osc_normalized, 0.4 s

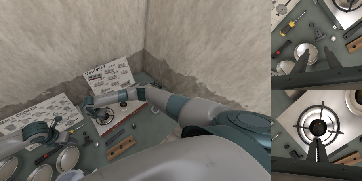R 481 135 121, 0 0 -100, -46 -89 0, 5. L 365 329 187, 0 0 -100, -26 -97 0, 53. Base. Camera 127 -23 853, 58 -22 -78, -35 -94 0

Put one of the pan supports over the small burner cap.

[0.000, 0.000, 0.000, 0.000, 0.000, 0.000, 0.62, 0.000, 0.000, 0.000, 0.000, 0.000, 0.000, 0.17, 0.000, 0.000, 0.000]
